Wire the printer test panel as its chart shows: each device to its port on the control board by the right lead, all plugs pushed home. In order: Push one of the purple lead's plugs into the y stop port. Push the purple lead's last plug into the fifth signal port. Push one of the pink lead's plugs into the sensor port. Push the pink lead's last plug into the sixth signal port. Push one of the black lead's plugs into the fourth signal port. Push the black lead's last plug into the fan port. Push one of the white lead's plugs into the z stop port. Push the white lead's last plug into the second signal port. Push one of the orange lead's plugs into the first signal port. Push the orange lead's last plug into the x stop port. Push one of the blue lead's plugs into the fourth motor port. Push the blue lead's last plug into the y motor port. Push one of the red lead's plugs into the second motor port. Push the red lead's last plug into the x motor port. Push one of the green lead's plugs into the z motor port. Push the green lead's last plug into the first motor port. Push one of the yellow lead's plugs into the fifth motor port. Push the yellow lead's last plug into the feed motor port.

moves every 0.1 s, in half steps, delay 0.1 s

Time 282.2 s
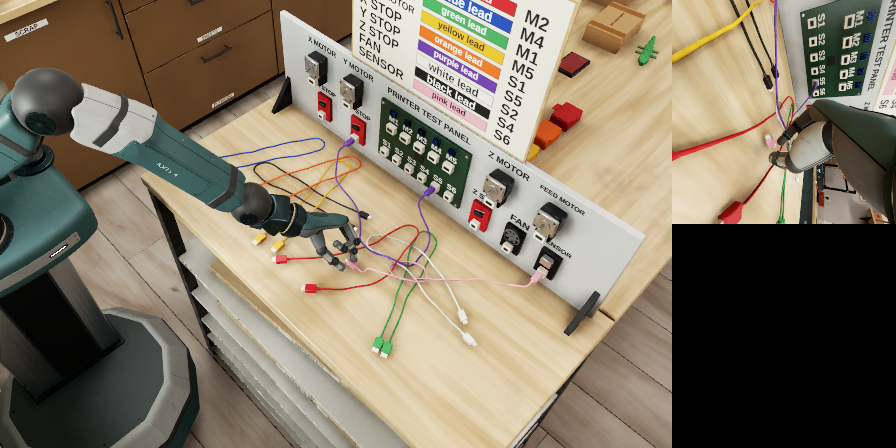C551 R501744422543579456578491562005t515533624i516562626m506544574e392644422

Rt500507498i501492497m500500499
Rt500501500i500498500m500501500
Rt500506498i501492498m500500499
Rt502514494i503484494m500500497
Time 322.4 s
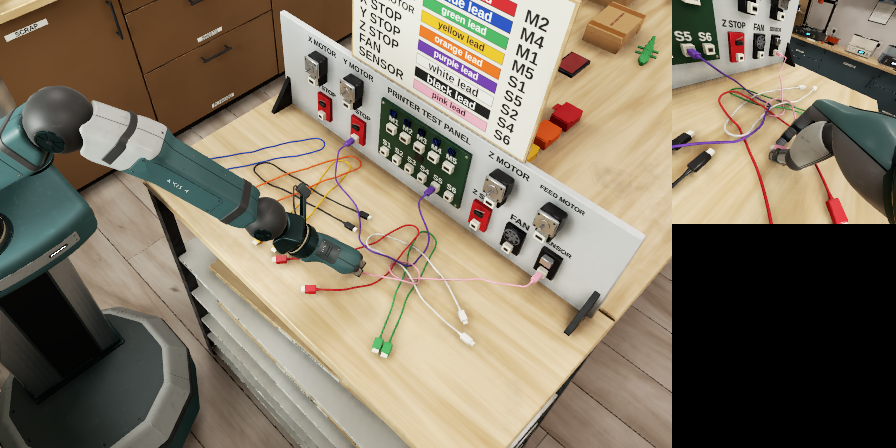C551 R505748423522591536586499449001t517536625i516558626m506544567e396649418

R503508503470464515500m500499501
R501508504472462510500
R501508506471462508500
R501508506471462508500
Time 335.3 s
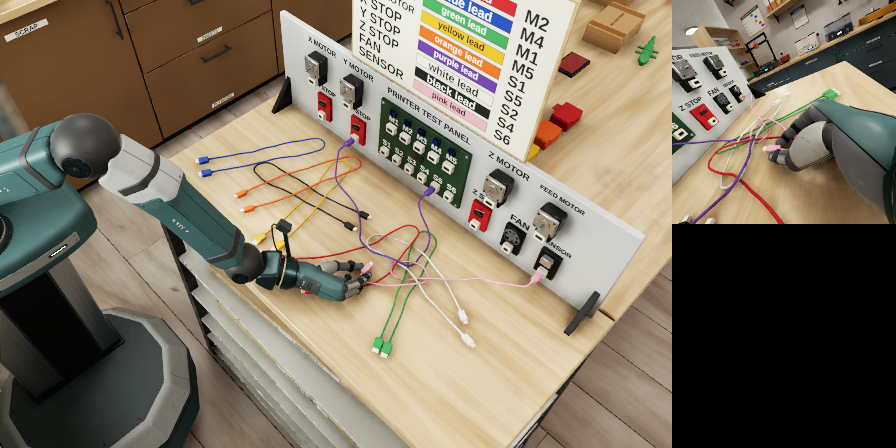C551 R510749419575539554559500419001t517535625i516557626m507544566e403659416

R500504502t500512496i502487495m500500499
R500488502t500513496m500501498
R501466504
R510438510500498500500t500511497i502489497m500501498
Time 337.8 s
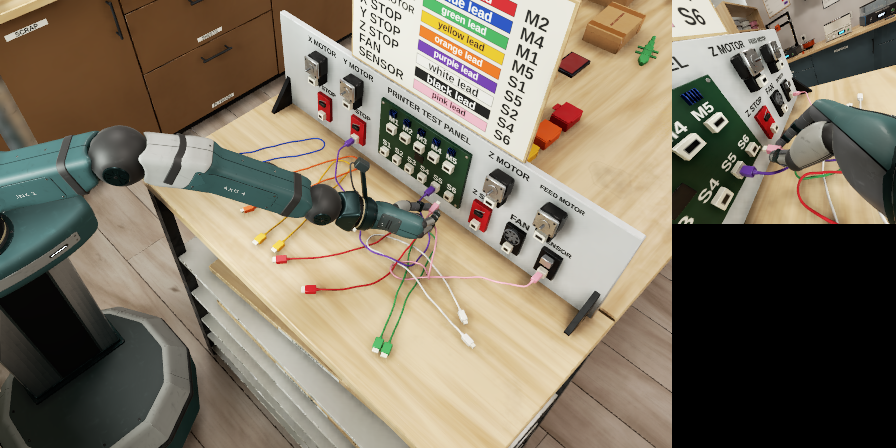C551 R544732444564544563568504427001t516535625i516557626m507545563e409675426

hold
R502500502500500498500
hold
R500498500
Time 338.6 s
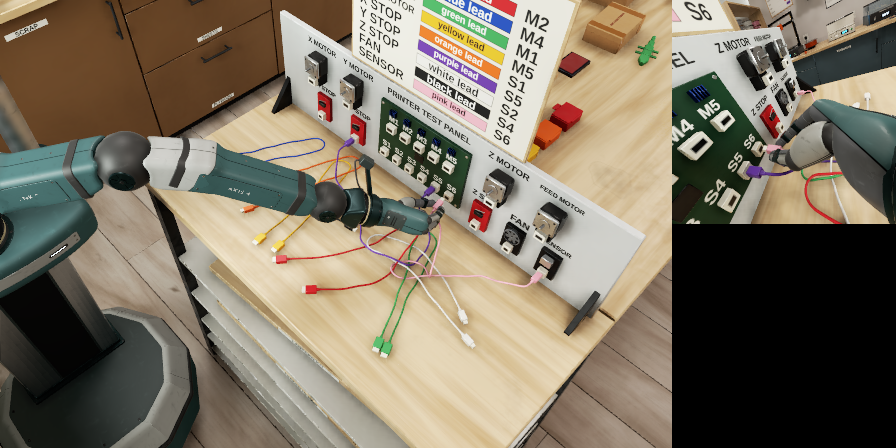C551 R546732446564543563569504428001t516535625i516557626m507545563e410679427

R507504505
R505502503500500500500
R502500502
R503498503500500500500
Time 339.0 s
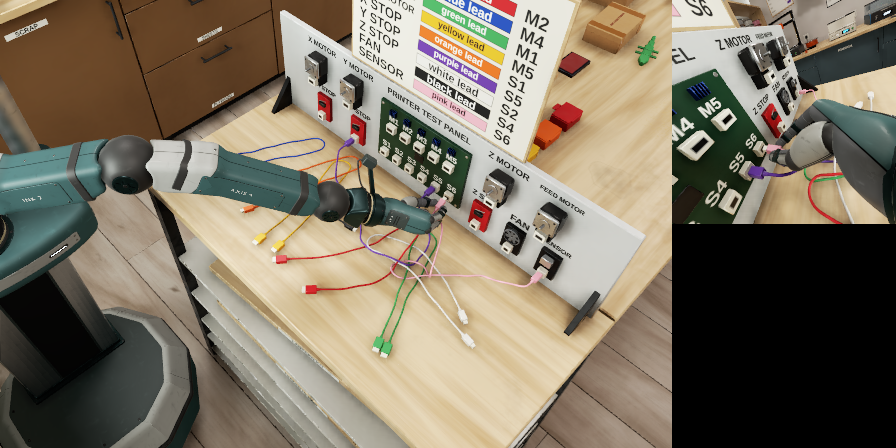C551 R548733447564543564569504428001t516535625i516557626m507545563e410681427

hold
R500500502
hold
hold
hold
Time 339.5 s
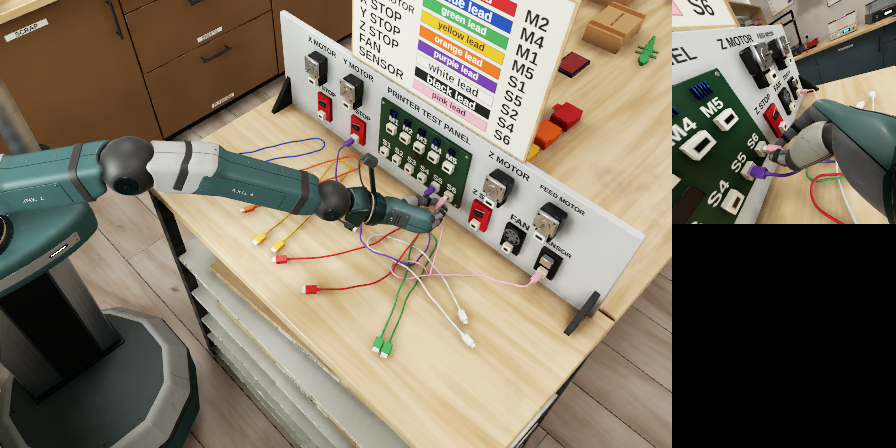C551 R548733448564543564569504428001t516535625i516557626m507545563e411682427

R502500500
hold
hold
R500498502500500500500
hold
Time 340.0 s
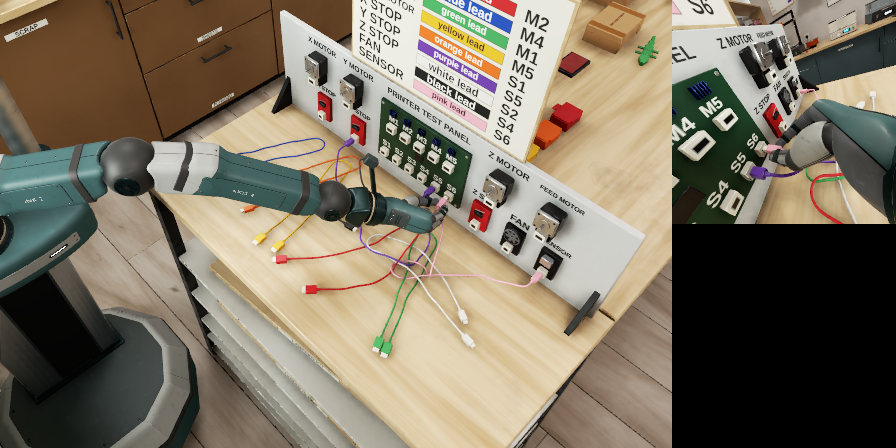C551 R548733448564543564569504428001t516535625i516557626m507545563e411683427

hold
R497500497498500498500
R494500493497500497500
R496502493
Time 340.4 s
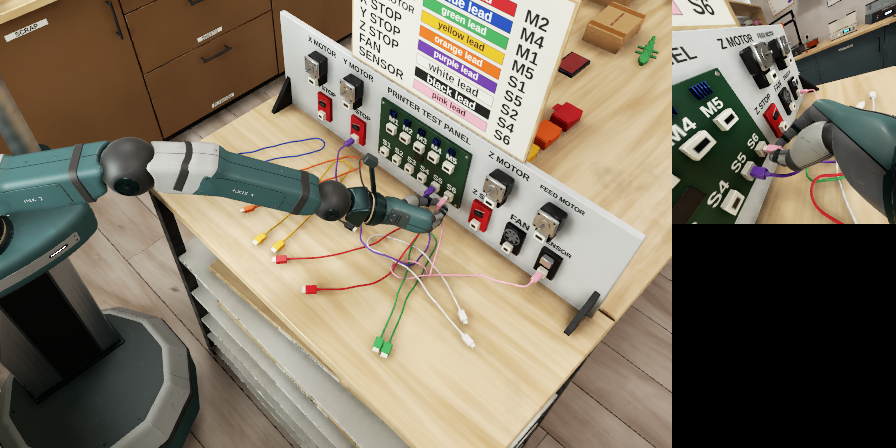C551 R548733448564544564569503428001t516535625i516557626m507545563e411682427

R499504496
R502504500
R503500503
R503498503
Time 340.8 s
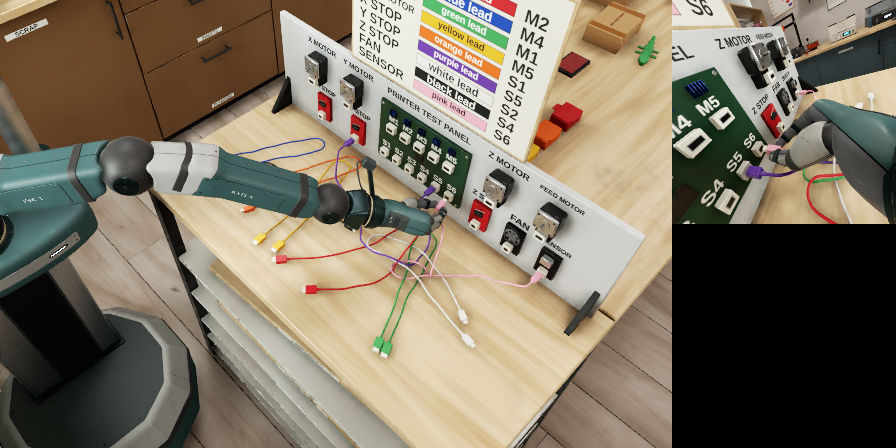C551 R548733447564543563569502428001t516535625i516557626m507545563e411682427

R502500502
hold
hold
hold
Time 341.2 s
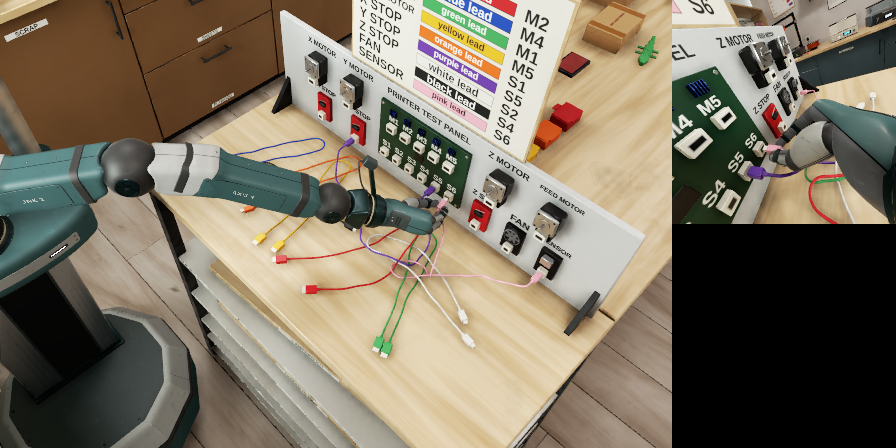C551 R548733447564543563569502428001t515535625i516557626m507545563e411683427

R500500502
R502500502
hold
R500498502
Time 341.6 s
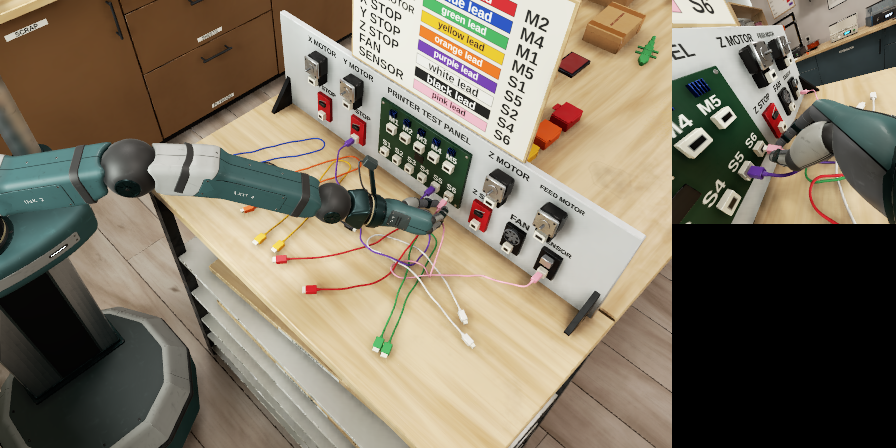C551 R549734447564543563570502428001t515535625i516557626m507545563e411684427

R500498502
hold
hold
Ri502489497
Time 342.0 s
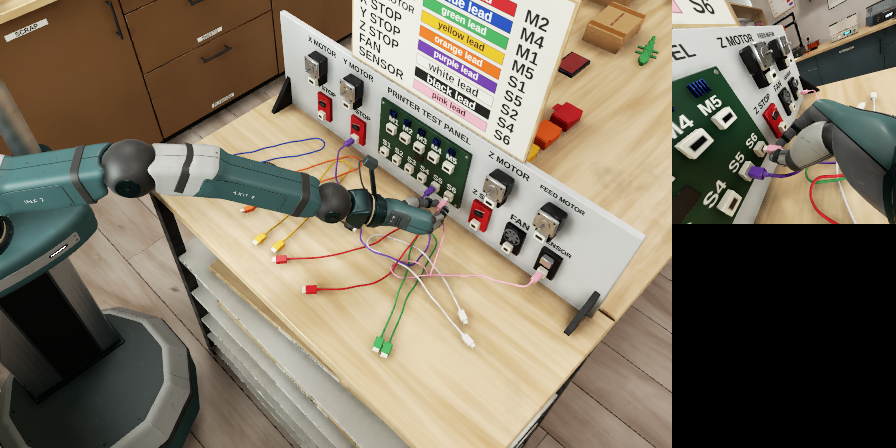C551 R549733447564543563570502428001t515535625i516557626m507545563e411684427

Rt501511496i502490497
R500498502t501510497i502491497
R500496502t501509497i501491497
R500494502
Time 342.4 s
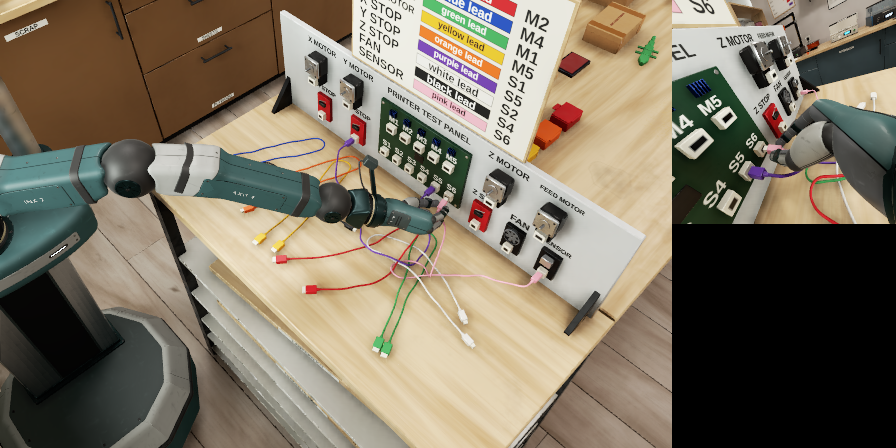C551 R549733447564543563570502428001t515536624i516558626m507545563e411684427

R500494502t501508497i501491497
Ri501492497
R500496502t501508498m500499501
hold
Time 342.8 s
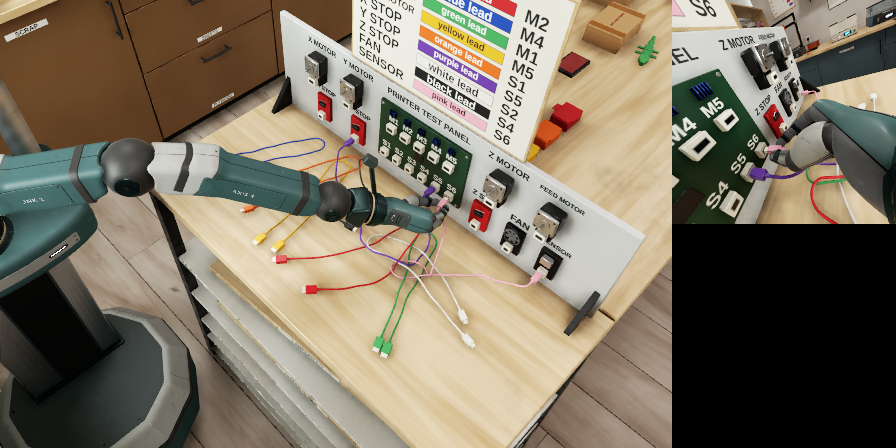C551 R549733447564543563570502428001t515535624i516558626m507545563e411683427

Ri501492498
R500500502498500500500
hold
R500500502500500500500
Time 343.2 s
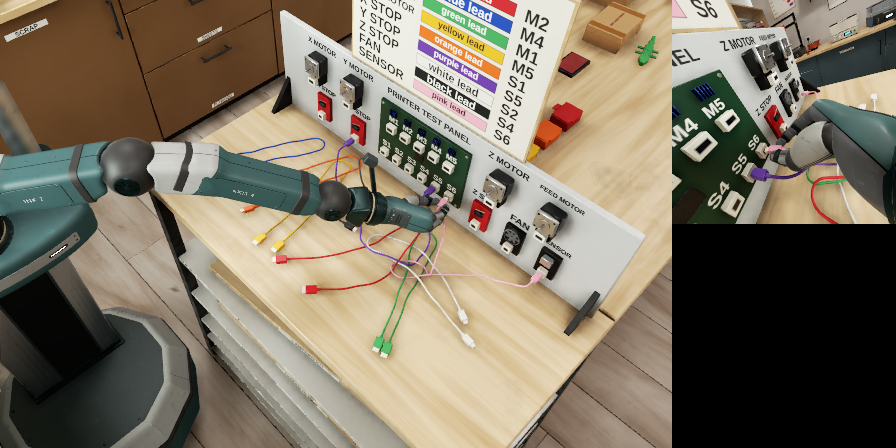C551 R549732448564544563570502428001t515536624i516558626m507544564e411683427

Rt503508498i502490497m500500501
Rt503513496i503485495
R501500504502500502500t503515495i503484494m500501500
Ri502483494
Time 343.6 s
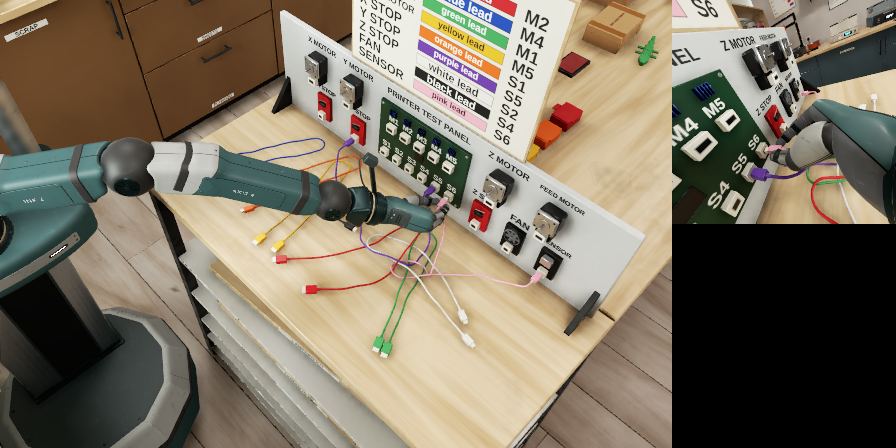C551 R549732448564544563570502428000t515536624i516558626m507544564e411683427

R501500506502500502500m500500499
R504500507503500503500i503484494
R504500507
R502500508502500502500
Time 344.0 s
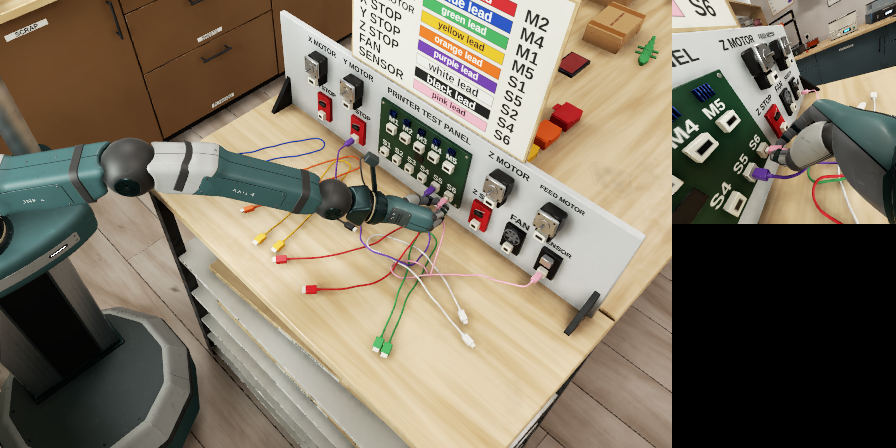C551 R549732448563543564569505428000t515536624i516557626m507545563e411683428

R502500508
R504500509
R504500509500500502500
hold
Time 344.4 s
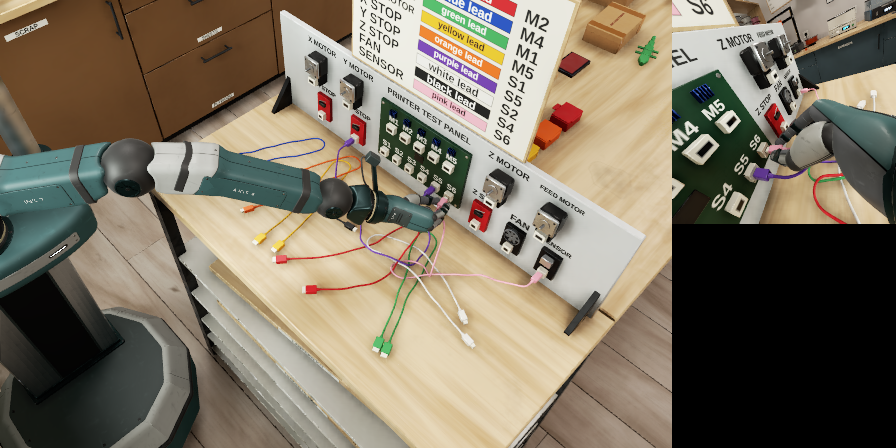C551 R549732448563543564569506428000t514536624i517557626m507545563e411684428

Rt505515495m500500499
hold
hold
R502500510t506521492i503476490m500500501
